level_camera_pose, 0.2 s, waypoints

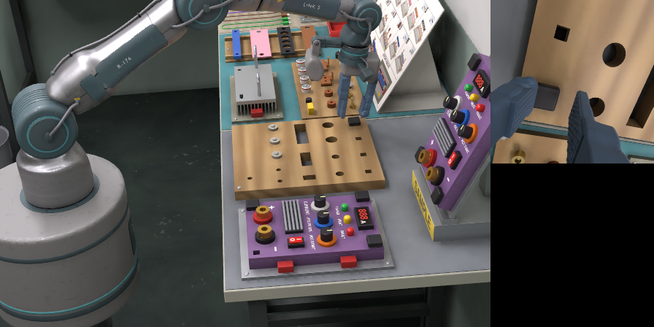R 169 963 1695, -15 99 -2, -99 -15 -4, 35. Base. Camera 1827, -4 54 84, 100 7 0
R542741674485599498401485496035 B500500500

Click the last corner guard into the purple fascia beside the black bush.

R544743676486599498401486496035
